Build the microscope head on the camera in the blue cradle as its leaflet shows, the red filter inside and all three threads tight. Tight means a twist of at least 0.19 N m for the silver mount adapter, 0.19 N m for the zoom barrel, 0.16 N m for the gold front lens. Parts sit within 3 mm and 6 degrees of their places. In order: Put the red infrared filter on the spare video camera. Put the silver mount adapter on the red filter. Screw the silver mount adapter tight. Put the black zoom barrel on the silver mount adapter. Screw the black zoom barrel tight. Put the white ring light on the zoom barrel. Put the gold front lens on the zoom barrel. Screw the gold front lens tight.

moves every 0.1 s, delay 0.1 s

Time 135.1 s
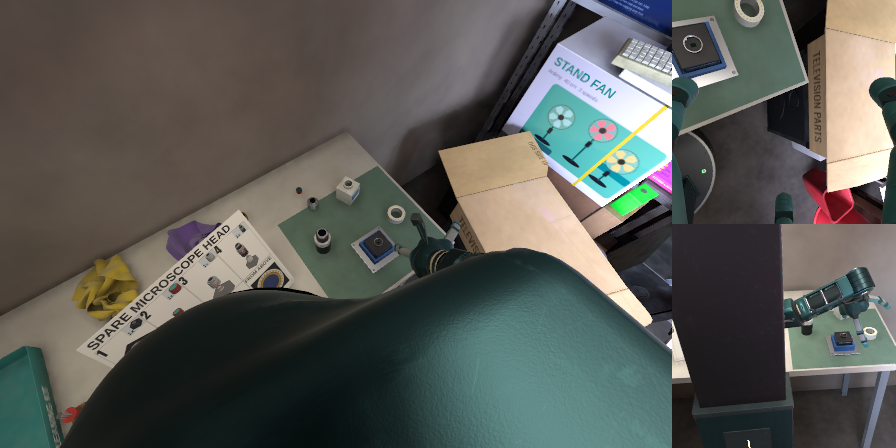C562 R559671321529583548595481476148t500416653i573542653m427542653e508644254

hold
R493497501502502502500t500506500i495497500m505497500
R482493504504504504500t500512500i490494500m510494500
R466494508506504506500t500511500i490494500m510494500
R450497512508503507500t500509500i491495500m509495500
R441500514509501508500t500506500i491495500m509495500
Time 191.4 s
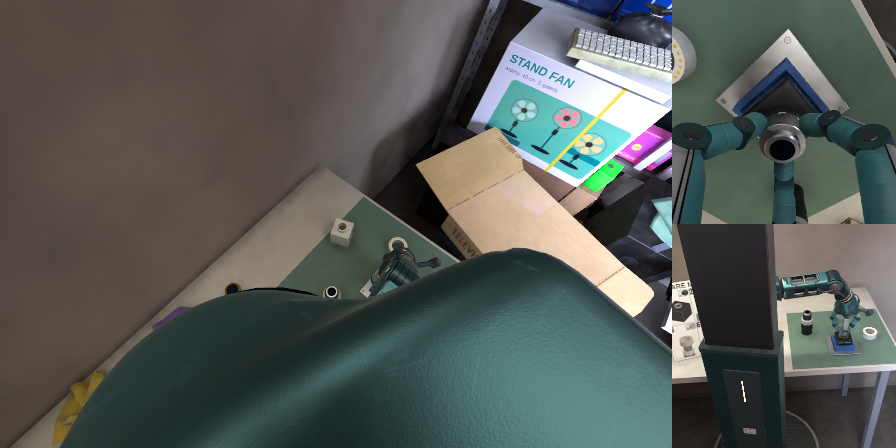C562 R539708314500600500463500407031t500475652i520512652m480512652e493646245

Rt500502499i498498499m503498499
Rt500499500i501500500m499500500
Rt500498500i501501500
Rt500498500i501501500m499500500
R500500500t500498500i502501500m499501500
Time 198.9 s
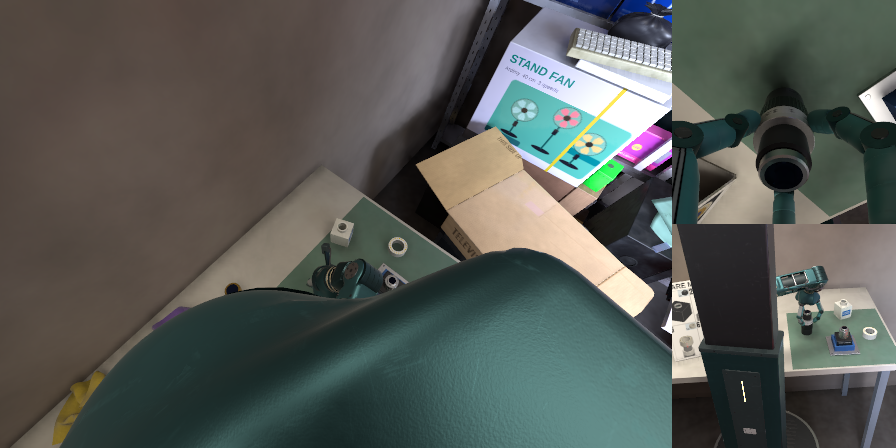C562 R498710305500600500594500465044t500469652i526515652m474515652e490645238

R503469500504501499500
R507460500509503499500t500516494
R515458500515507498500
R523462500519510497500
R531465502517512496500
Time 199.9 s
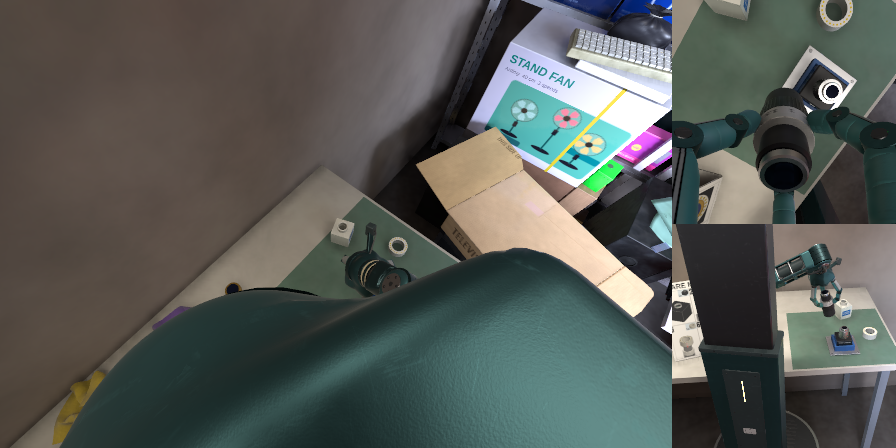C562 R522678309509597522579506440044t500469652i526515652m474515652e489645240

R515505503486503506500
R508507501491502504500
R503504500496501502500
hold
hold
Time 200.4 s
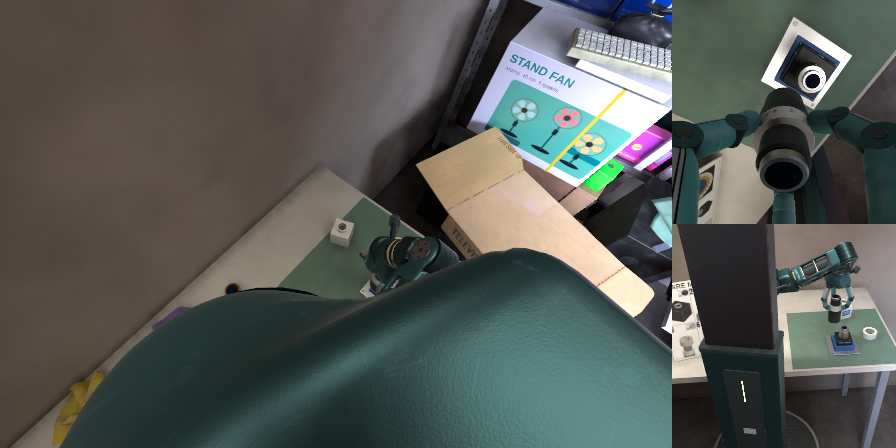C562 R529681309500600500575500434044t500469652i526515652m474515652e500645252

hold
hold
hold
R506500502500501500500
R513501505500503500500
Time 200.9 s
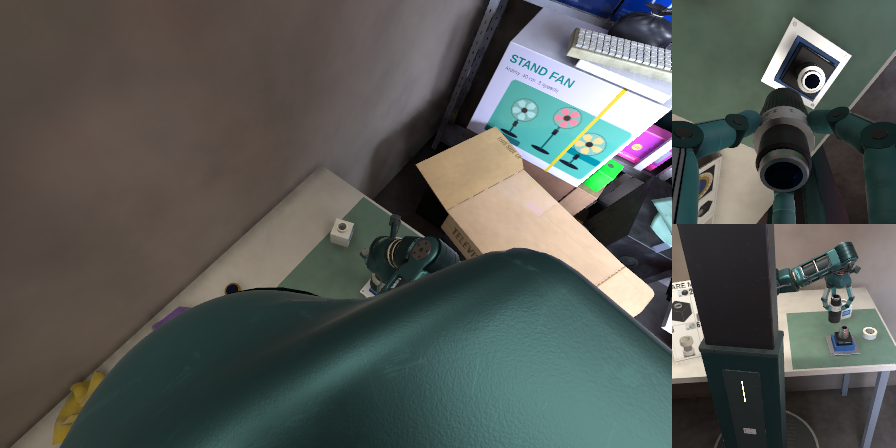C562 R529681310500600500575500434044t500469652i526515652m474515652e500645252

R519502508500505500500
R522504509500505500500
R518506507500504500500
R511507504
R504507501500501499500
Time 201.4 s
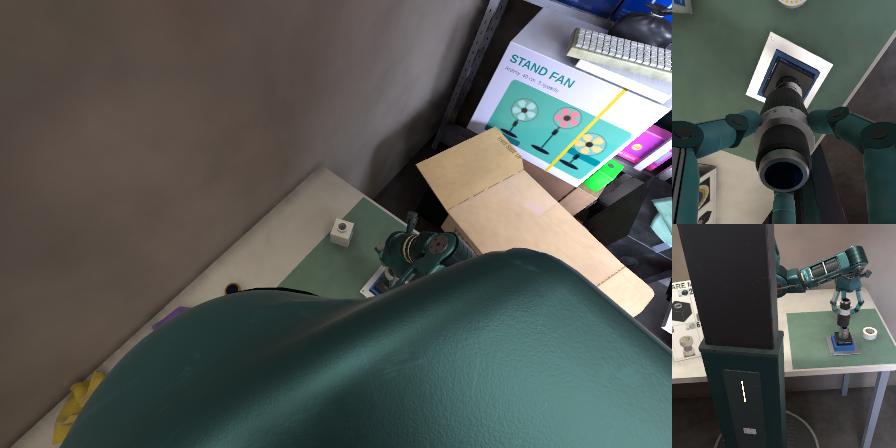C562 R538683313499600500570500429044t500469652i526515652m474515652e505644256

R501506500
R499505500
R500504500
R500503500
R500502500
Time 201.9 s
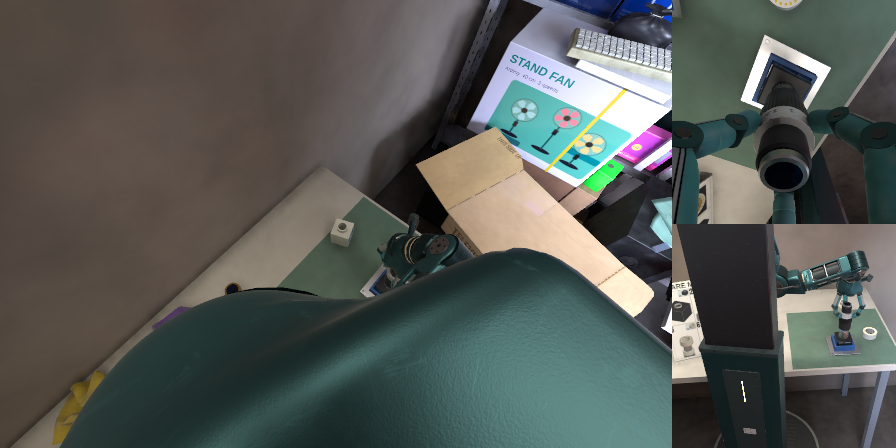C562 R539687314500600500570500428044t500469652i526515652m474515652e506644256

R500502500
R500502500
hold
R500501500
R500501500
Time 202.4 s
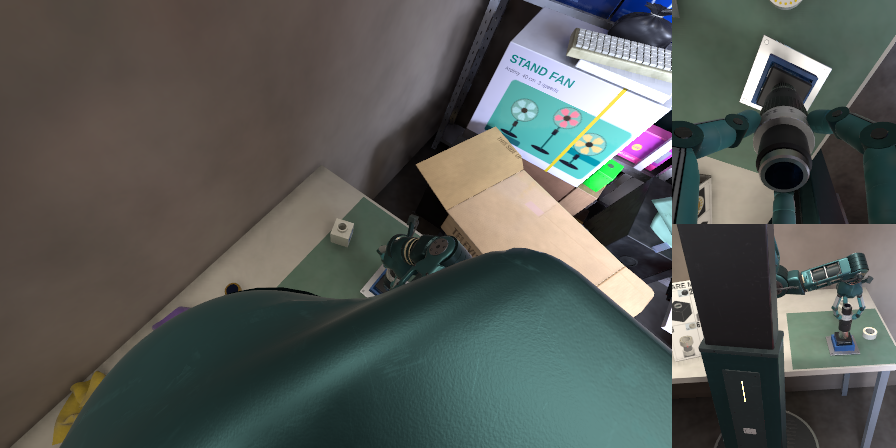C562 R539688314500600500570500428044t500469652i526515652m474515652e505644256

hold
hold
R500499500500518500500t500514495i482489492m518490492
R500499500500537500500t500513496i484490493m516491493
R500500499500548500500t500512496i485491494m515491494
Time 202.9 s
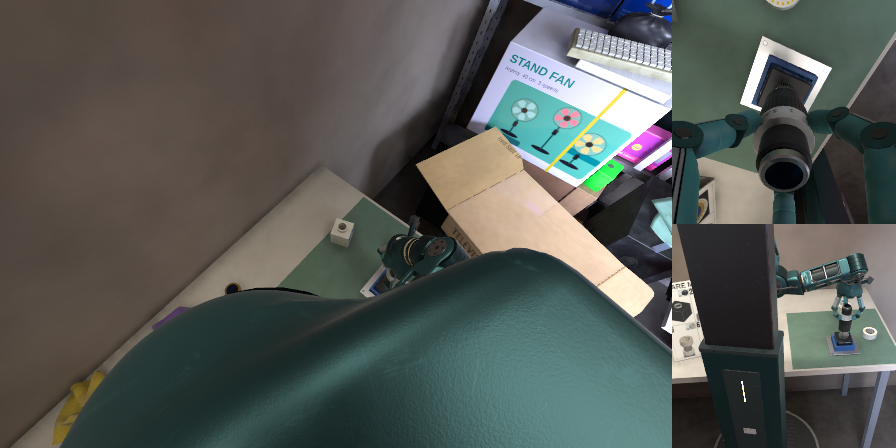C562 R539689314500600500562500422044t500469652i526515652m474515652e504644255

R499500499500553500500t500509497i489493496m511494496
R499500499500554499500t500503499i496498499m504498499
R500500500500551499500t500499500i501500500m499500500
R500500500501533500500t500499500
R500500500501510500500t500499500i501501500m499501500
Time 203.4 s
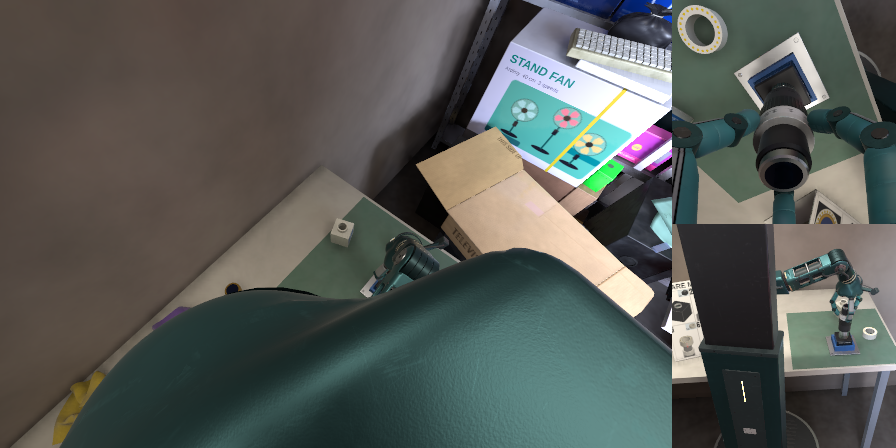C562 R539689314500600499473499404046t500468652i527516652m473515653e495646247

R500500500499481500500t500498500i502501500m499501500
R500501500499458500500t500497500i503502500m497502500
R500501500500447500500
R500500501501445500500t500503500i497498500m503498500
R500499501500445500500t500502499i497498499m504498499
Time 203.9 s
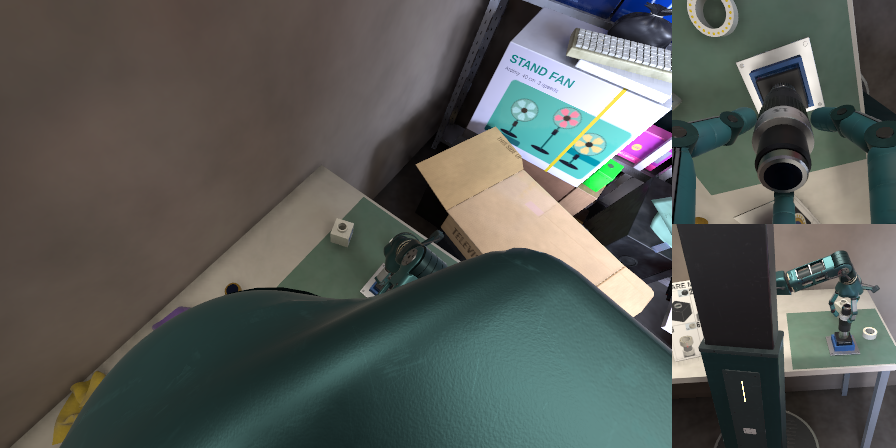C562 R539689314500600499513499401053t500465652i530518652m470517653e498645249

R500499500500448500500t500507498i490494497m510494497
R500499500500466501500t500503500i499500500m501500500
R500500500500490501500t500505499i493496498m508496498
R500500500499520501500t500511497i486492495m515491494
R500500499499543500500t500515494i479488491m521488490
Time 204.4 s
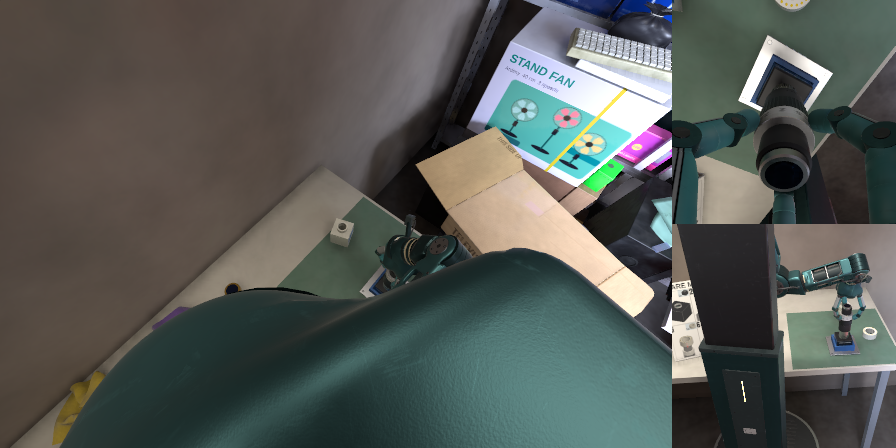C562 R539689314500600501574500432046t500468652i527516652m473516652e505644256

R499500499500552500500i481489491
R499500499500555500500t500511496i486492494m516491493
R500500500500555500500t500503499i495497498m505497498
R500500500500551499500t500499500i501500500m499500500
R500500500501533499500t500498500i501501500m499501500
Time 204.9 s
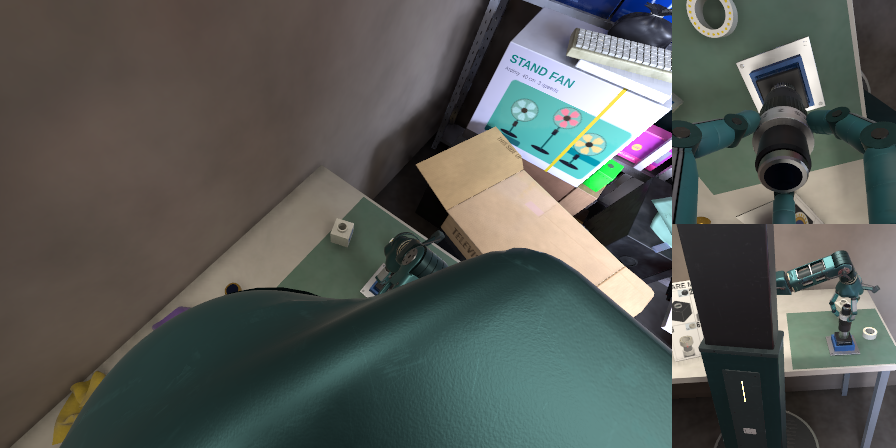C562 R539689314499600499491499400044t500469652i526515652m474515652e496645248

R500500501501510499500t500498500i502501500m499501500
R500500500500481500500t500498500i502501500m498501500
R500500500499458500500t500498500i502501500m498501500
R501500500500448500500t500499500i502501500m498501500
R500500501500445500500t500501501i499499501m502499500
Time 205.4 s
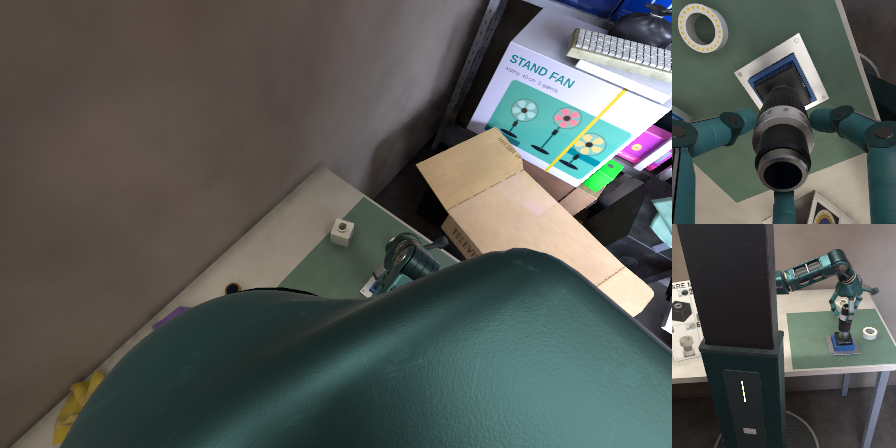C562 R539689314500600499493499400051t500465652i529517652m471517652e496646248

R500500501500445500500t500503501i497498501m504498500
R500499500500449501500t500504500
R500499500500467501500t500502499i497499499
R500500500500490501500t500506498i491495496m509495497
R500500500499519501500t500512496i484491493m517490493
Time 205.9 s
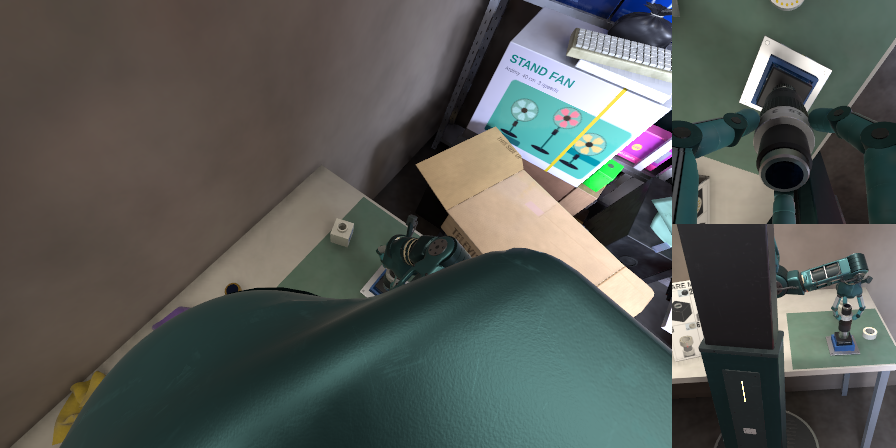C562 R539689314501600501573500432047t500468652i528516653m472516653e505644256

R500500500499542500500t500515495i480489491m521488490
R500500499500552500500
R500500499500555499500t500510496i486492494m516491493
R500500499500555499500t500503499i495497499m505497499
R499499500500551499500t500499500i501500500m499500500
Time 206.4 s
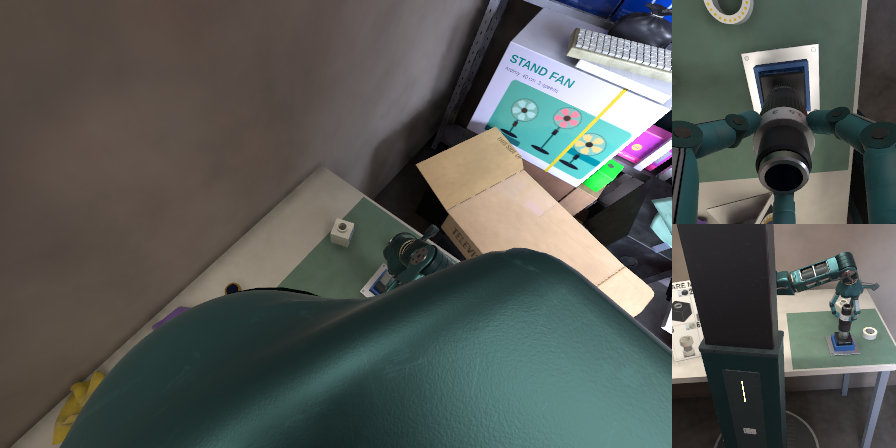C562 R540689314500600499511499401044t500470652i526515652m473515652e498645250

R500499500501533500500t500499500i501501500m499501500
R500500500501510500500t500498500i502501500m498501500
R500501499500481499500t500498500m498501500
R500501499499457499500t500497500i502501500m498501500
R500500500499447500500
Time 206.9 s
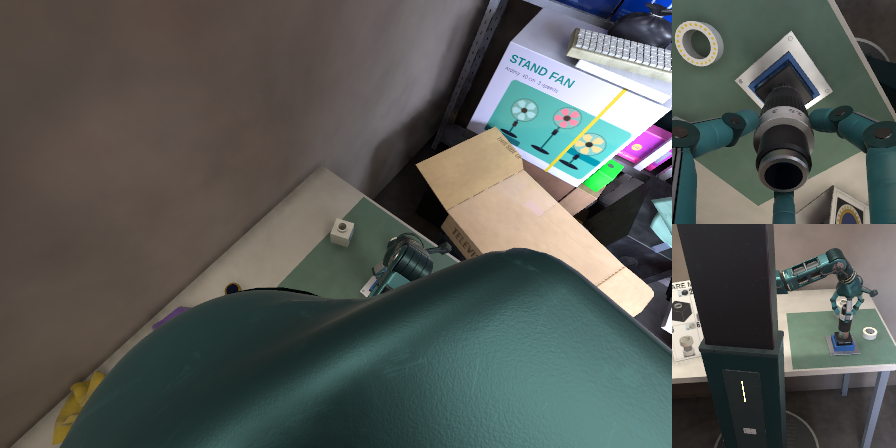C562 R539689314499600500467500405049t500467652i528516652m471517653e495646246

R500499501500444500500t500502501i498499500m503498500
R501500501500444500500t500503501i497498500m504498500
R501500500500448501500t500504500
R500499500500467501500i497498499m504498499
R500499500500488501500t500508497i490494496m511494496
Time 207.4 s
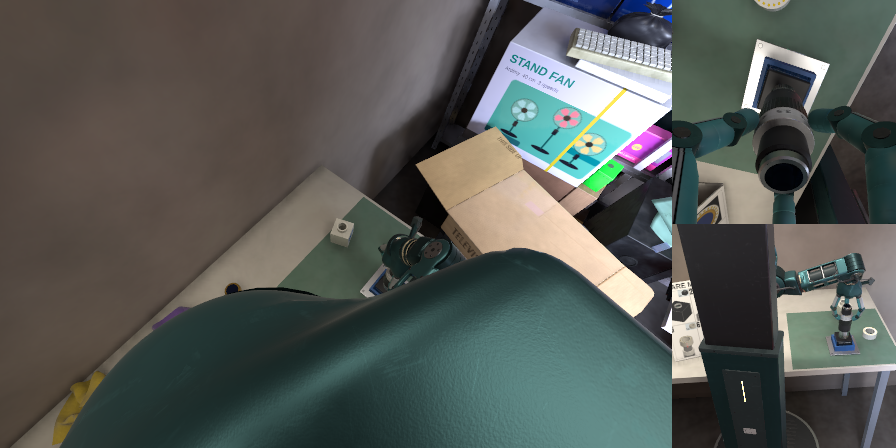C562 R539689314501600500568500426048t500468653i528516652m472516653e504644256

Rt500514495i482490492m519489491
Rt500515494i480488491m521488490
R500499500500504500500
R500499500499523500500t500514495
R500499499499543500500
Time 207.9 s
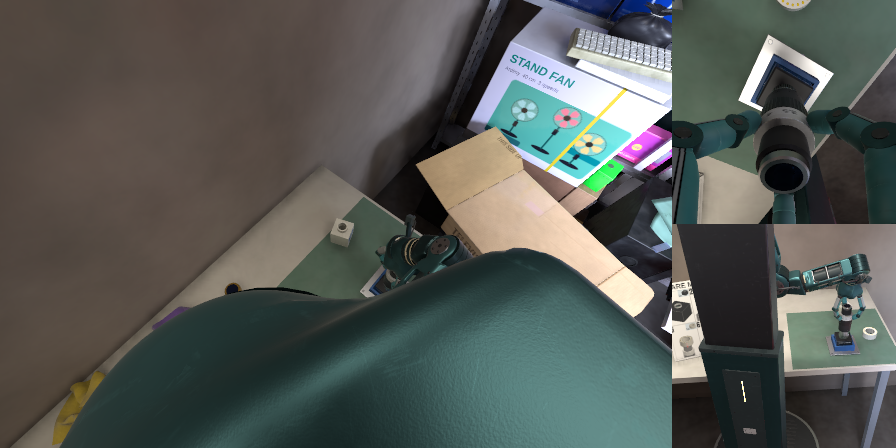C562 R539689314500600500574500432044t500470651i526515652m474515652e506644257

R499499499500552500500
R499499499500554499500t500510496i485492494m516491493
R499499499500555499500t500504499i495497498m506497498
R499499500501551500500t500499500i501500500m499500500
R500499500501533500500t500499500m499501500
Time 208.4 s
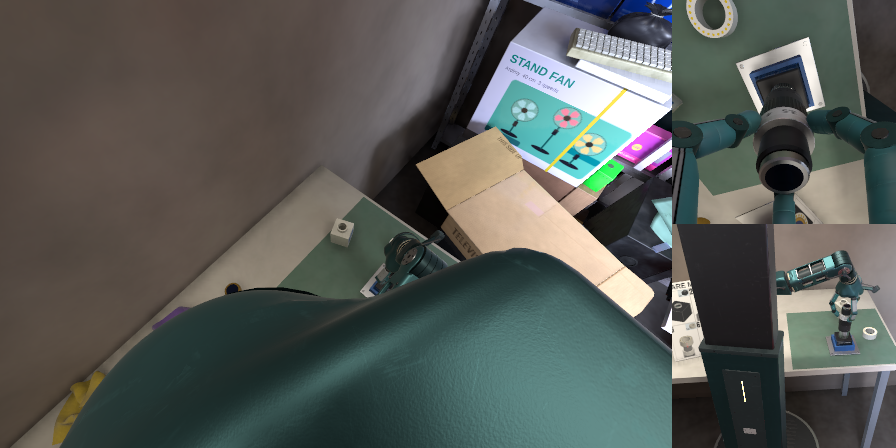C562 R539689314500600499491499400044t500470652i526515652m473515652e496645248

R500500500500510499500t500498500i501501500m499501500
R499500499499481499500t500498500i501501500m498501500
R499501499499458500500t500498500i502501500m498501500
R501500500500448500500
R501500501500445500500t500502501i498499501m503498500
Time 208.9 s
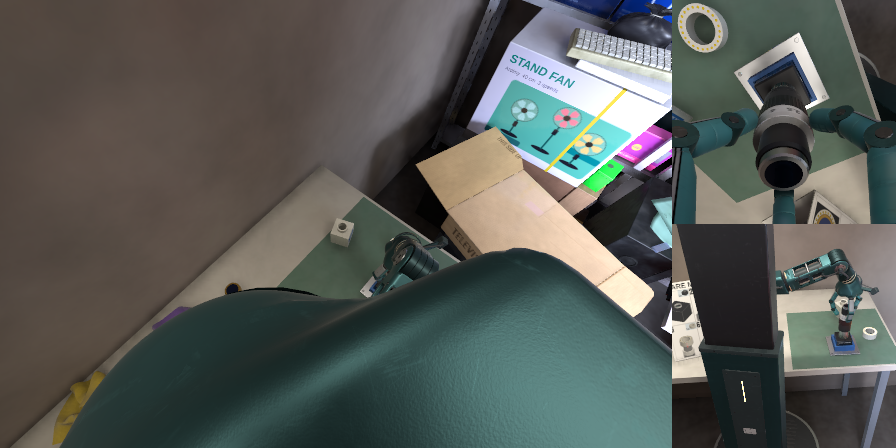C562 R539689314500600499493499400051t500466652i529517652m471517652e496646248

R501500500500445500500t500504501i497498501
R500500500500449501500t500499500i499500500m501499500
R500499500500467501500t500505498i493496498m507496498
R500499500500490501500t500512496i486492494m514492494
R500500500500519500500t500517494i479488490m521488490
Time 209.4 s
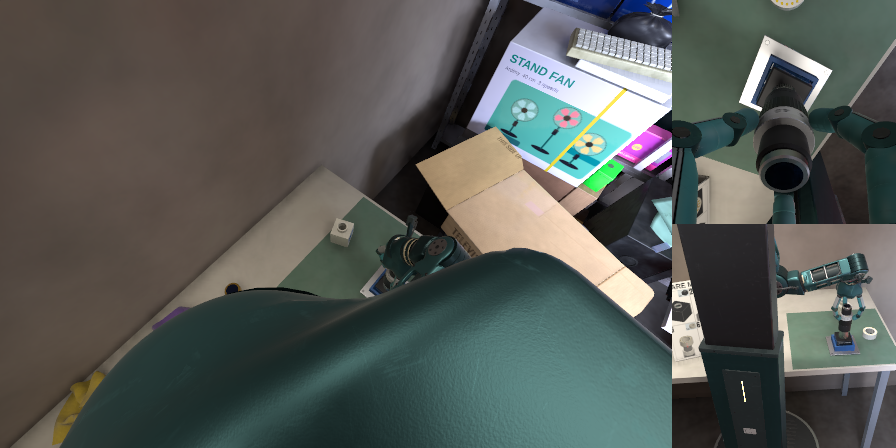C562 R539689314500600500573500432047t500468652i528516652m472516652e505644256

R500500500499542500500
R499500499500553500500
R500500499500555500500t500511496i485491494m515491494
R500499499500555500500t500504499i495497498m505497498
R500499500500551499500t500499500i501500500m499500500
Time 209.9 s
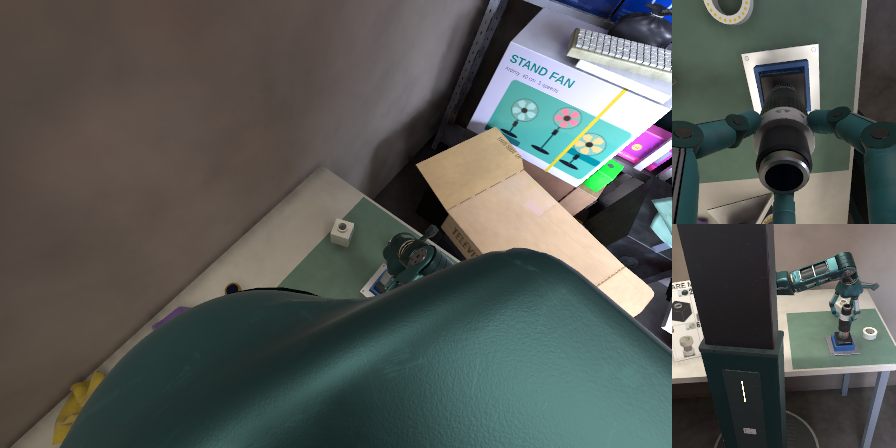C562 R539689314499600500511500401044t500470652i526515652m474515652e498645249

R499499500501533499500t500499500m499501500
R499500500501510499500t500498500i501501500m499501500
R500500499499481500500t500498500i501501500m498501500
R500500499499458500500t500497500i502501500
R501500500500447500500
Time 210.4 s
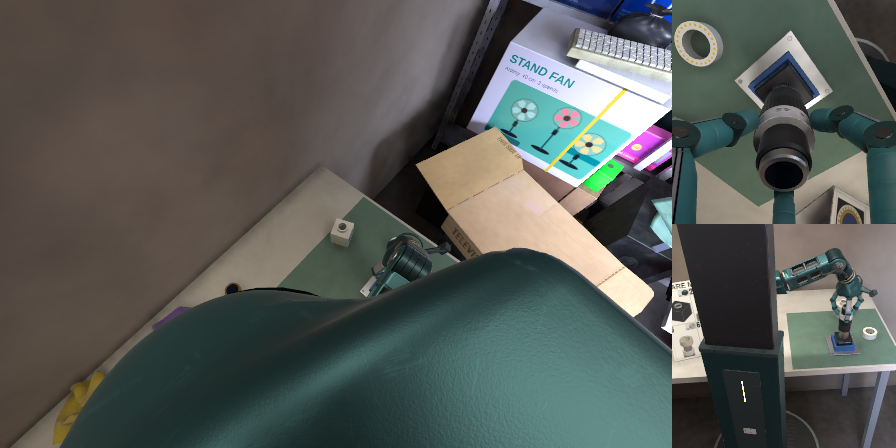C562 R539689314500600500467500406049t500467652i529517652m472516652e495646247

R501500501500445500500i498499500m502499500
R500500501500445500500t500501500
R500500500500449501500t500507498i491495497m509495497
R500499500500467501500t500504500i498499500m502499500
R500499500500490501500t500500501i501501501m499501501
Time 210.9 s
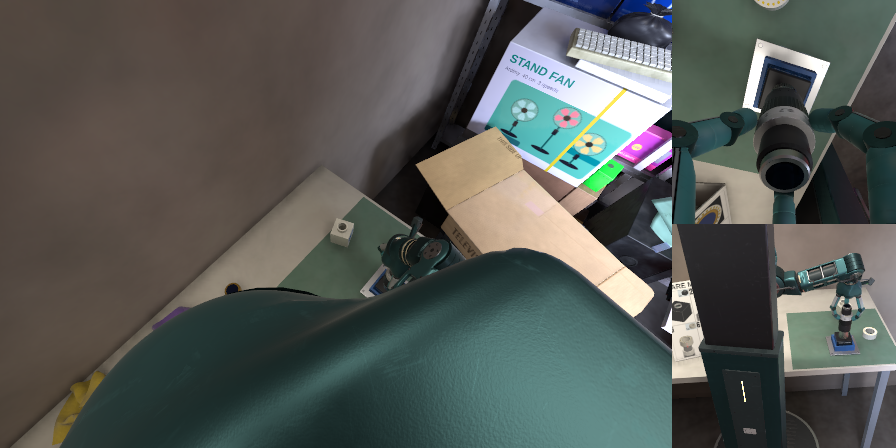C562 R539689314501600500566500425047t500467651i528516652m473515652e504644255

R500500500500519500500t500504499i493496498m506497498
R500500500500542500500t500510497i484491494m515491494
R499500499500553500500t500516494i480488491m521488490
R499500499500555500500t500511496i486492494m515491494
R499500500500555500500t500503499i496498499m505497499
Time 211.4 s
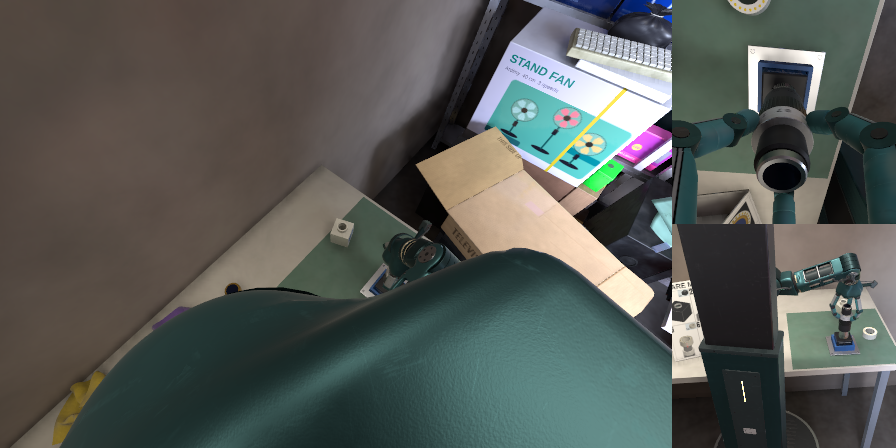C562 R539689314500600500532500405044t500468652i525515652m474515652e500645251

R500499501500552499500t500499500i501501500m499501500
R500499501501534499500t500498500i502501500m498501500
R500500501501510499500t500498500i502501500m498501500
R500500500500480500500t500497500i502501500m498501500
R500500499499457500500t500499500
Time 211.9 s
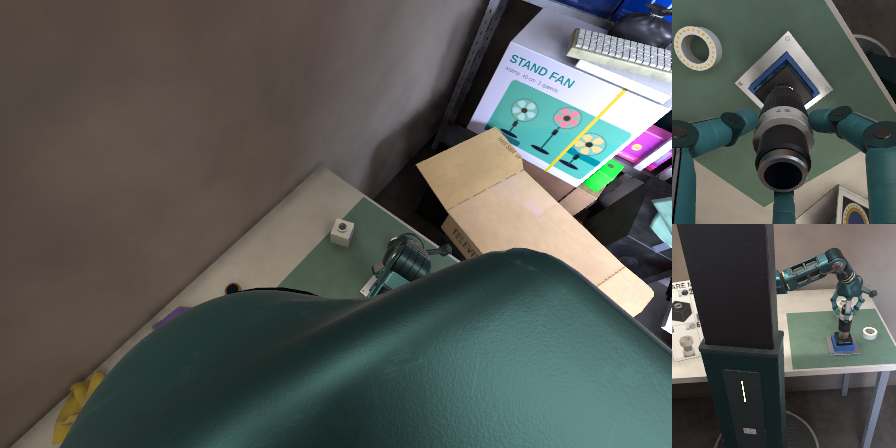C562 R539689314500600500464500407049t500466652i528516652m472516652e494646246

R501500500500447500500
R501500501500444500500t500501500i498499500m502499500
R501500501500444500500t500503500i497498500m503498500
R500500500500448500500
R500499500500467501500t500503500
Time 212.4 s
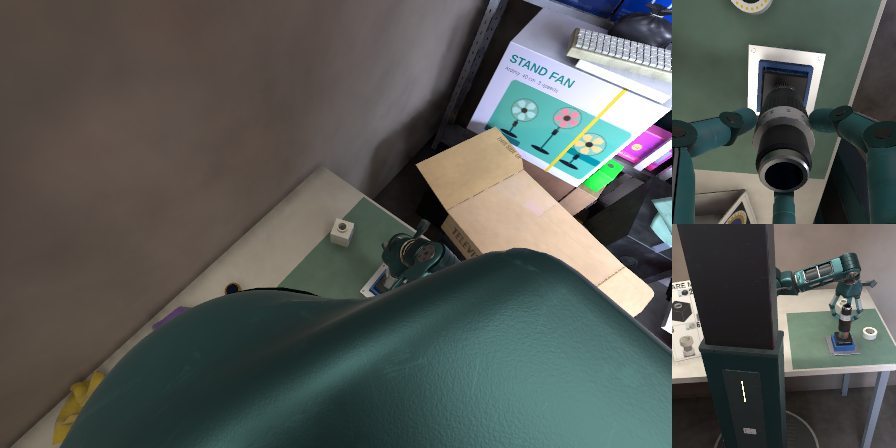C562 R539689314501600500553499415049t500466652i528516652m472516652e502645254

Rt500501500i497498499m503498499
R500500500t500507498i489494496m512493496
Rt500513495i482489492m519489491
R499500500500500500500t500515495i480489491m521488491
hold
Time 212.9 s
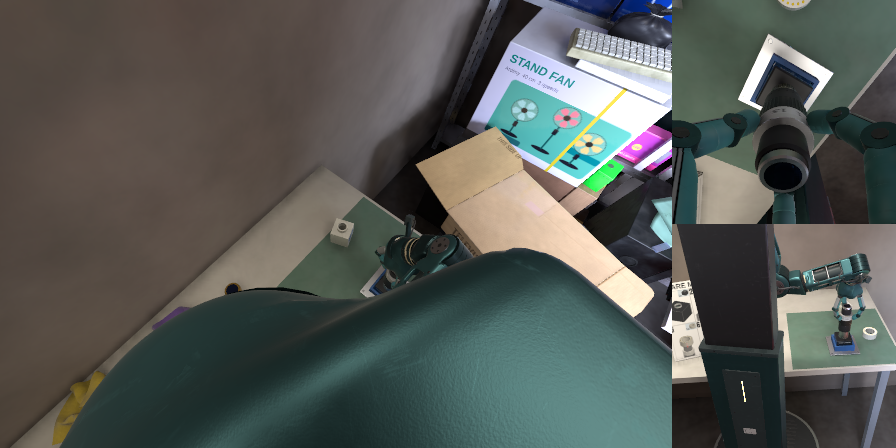C562 R539689314500600500575500434044t500469651i526515652m474515652e506644257

R500499500500512500500
R500500500500534500500
R500500500500549500500
R499500499500554500500
R499500500500554499500t500507498i490494497m510494497
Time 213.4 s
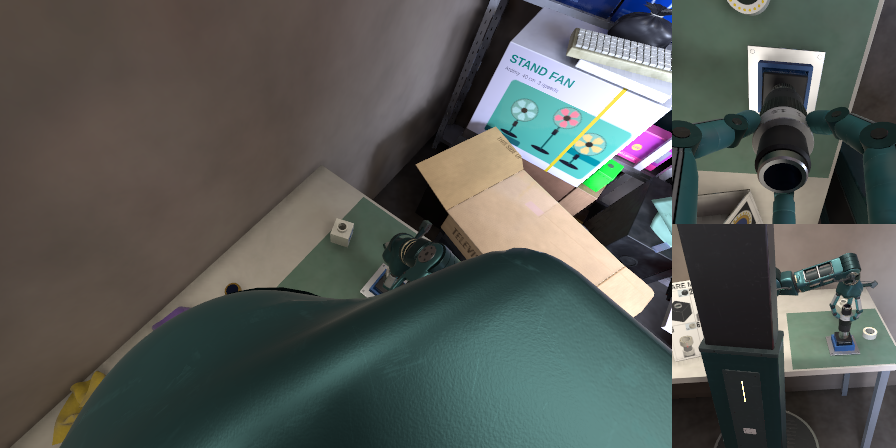C562 R539689314500600500531500405044t500469651i525515652m474515652e501645252

R499500500500555499500t500501500i499500500m500500501
R500500500501543500500t500499500i501500500m499500500
R500500500501522500500t500498500i501501500m499501500
R500500500500495499500i501501499m499501499
R499500500499468499500t500498499i502501499m499501499
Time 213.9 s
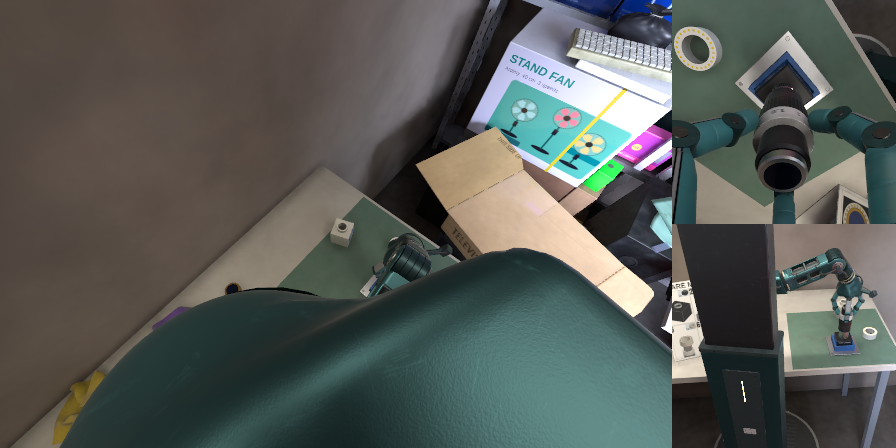C562 R539689314500600501464500407048t500467652i528516652m472516653e494646246

R500501500499451500500t500498500
R501500501500446500500t500499500
R501499501500445500500t500502501i502501501m503498500
R501500500500445501500t500503501m503498501
R500500500500457501500t500503501i502501501
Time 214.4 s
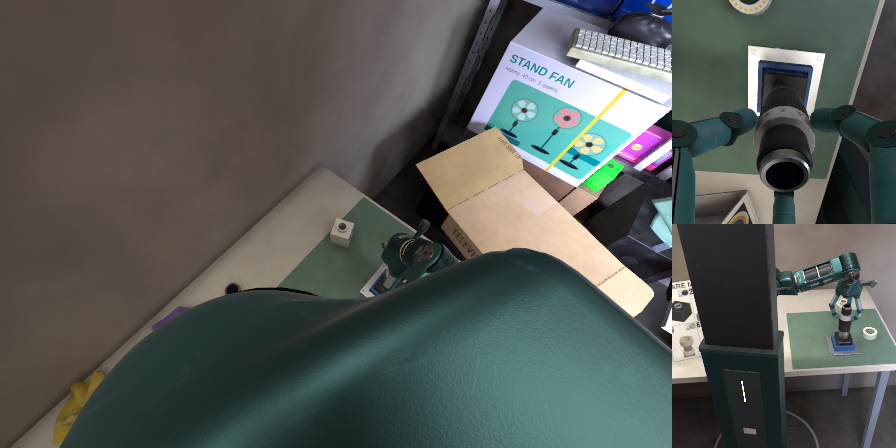C562 R539689314501600500552499414050t500466652i530517652m472516652e501645252

R500499500500478501500t500501500i498499500m501499500
R500500500500505500500t500506498i490494497m509495496
R501500500499532500500t500512495i483490493m517490492
R500500500499549500500t500515494i482489492m520488490
R499500500500554500500i483490493m519489491
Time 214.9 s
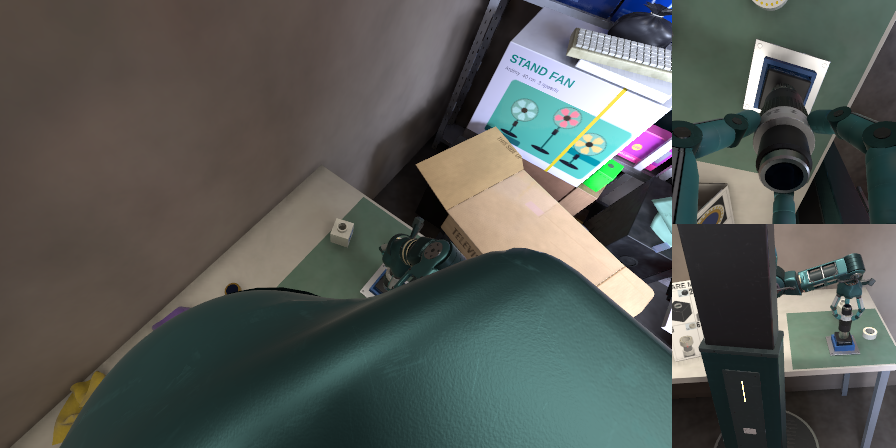C562 R539689314500600499550499413044t500469652i526515651m474515652e503644254

R499499499501555500500t500507498i492495498m510494497
R500499499500555499500t500499500i500500501m500500501
R500499500500543499500t500499500i501501500m499501500
R500499501501522499500t500498500i502501500m499501500
R500500500500495500500t500498500m499501499
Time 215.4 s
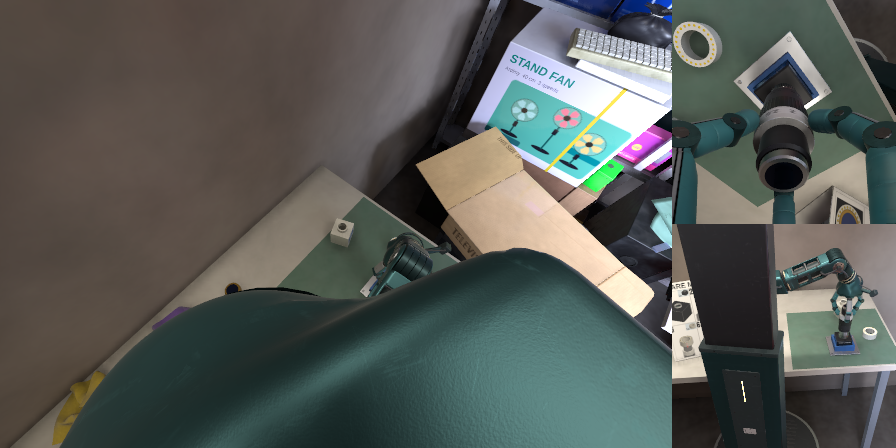C562 R539689314500600500464500407048t500468652i528516652m472516653e495646246

R500501499499468500500t500498500i502501499m499501499
R500501500500451500500i501500500
R500500500500446500500t500499500m498501500
R501499501500445500500t500503501i498499502m503498501
R501500501500445501500m503498501
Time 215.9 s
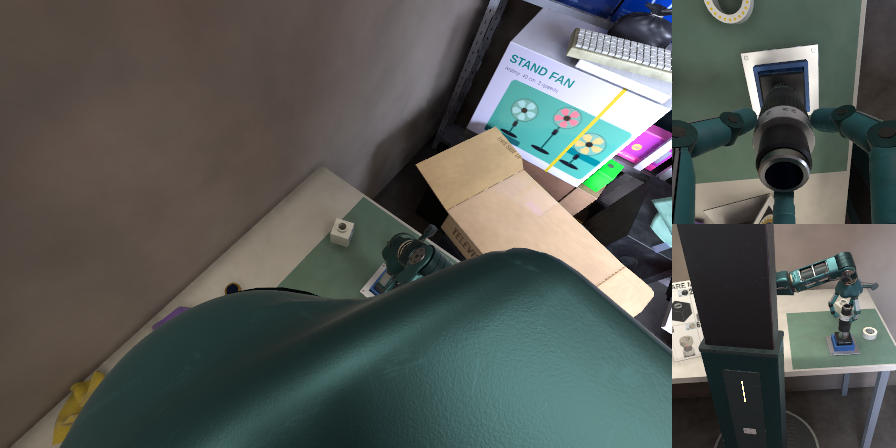C562 R539689314501600499533499405052t500466652i530517651m470517652e498645250

R500500500500456501500t500504501i497498501
R500499500500477501500t500504498i495497498m505497498
R500500500500505501500t500509496i487493495m513493495
R500500500499533500500t500512495i484491493m517490493
R500499499499549500500m517490493
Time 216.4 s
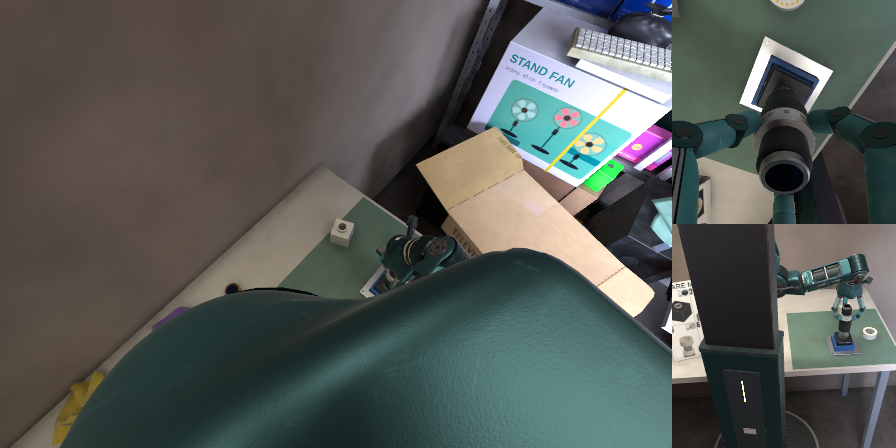C562 R539689314500600500565500424045t500470652i526515652m473516652e505644256

R500499499500554500500t500513495i482490492m519489491
R500499499501555500500t500507498i491495497m510494497
R499499499500555499500t500499500i500500501m499500500
R499499500500543499500i501500500
R500499500501523499500t500498500i501501500m498501500
